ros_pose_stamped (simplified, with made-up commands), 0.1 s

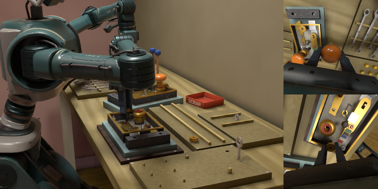R 297 -107 54, 0 -1 -100, -64 -77 1, 23. L 339 232 148, 0 0 -100, -20 98 0, 51. Base. Camera 202 -1373 460, 11 96 -27, 99 -13 -3
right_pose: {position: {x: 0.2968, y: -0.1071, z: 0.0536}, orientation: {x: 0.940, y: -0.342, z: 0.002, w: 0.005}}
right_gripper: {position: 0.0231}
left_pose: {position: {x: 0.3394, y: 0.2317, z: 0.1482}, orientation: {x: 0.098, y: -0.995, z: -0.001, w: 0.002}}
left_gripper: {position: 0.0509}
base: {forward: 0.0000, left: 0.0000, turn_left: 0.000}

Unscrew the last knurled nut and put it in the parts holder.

right_pose: {position: {x: 0.2980, y: -0.1072, z: 0.0536}, orientation: {x: 0.994, y: -0.109, z: -0.001, w: 0.005}}
right_gripper: {position: 0.0132}
left_pose: {position: {x: 0.3396, y: 0.2318, z: 0.1488}, orientation: {x: 0.098, y: -0.995, z: -0.001, w: 0.002}}
left_gripper: {position: 0.0409}
